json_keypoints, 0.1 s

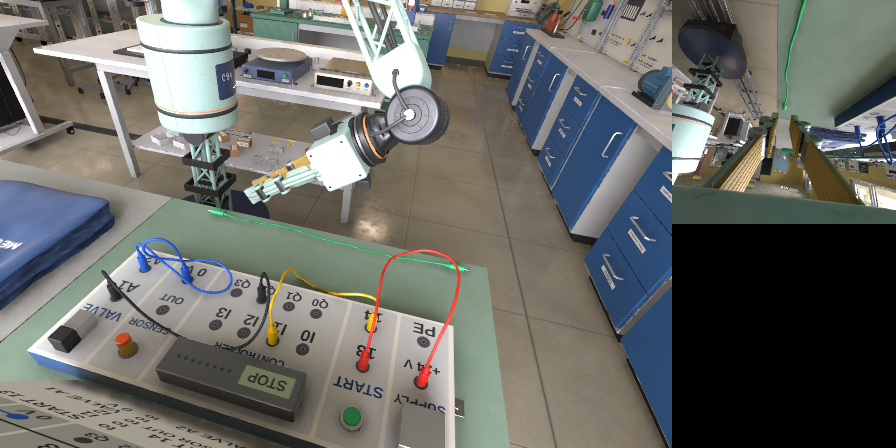R 538 -613 896, -82 2 -58, -2 -100 0, 24. Camera 808 -1166 1279, -15 78 -61, 97 25 8
{"arm": {"points": [635.6, -614.4, 965.0, 538.2, -590.5, 895.7, 537.4, -634.7, 895.6]}}

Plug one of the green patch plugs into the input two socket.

{"arm": {"points": [635.2, -612.4, 957.7, 537.3, -589.7, 888.5, 536.9, -634.0, 888.8]}}
